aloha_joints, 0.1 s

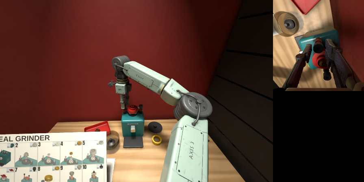R joints 16 108 -74 86 -72 106 -20, 683 262 222, 0 0 -100, 100 10 0, 32. Torso joints 599. Base. Camera 242 30 577, 83 29 -47, 33 -94 0
[0.277, 1.884, -1.298, 1.499, -1.265, 1.853, -0.357, 0.27, 0.599, 0.000, 0.000, 0.000]

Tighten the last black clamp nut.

[0.279, 1.891, -1.304, 1.500, -1.259, 1.847, -0.882, 0.27, 0.599, 0.000, 0.000, 0.000]
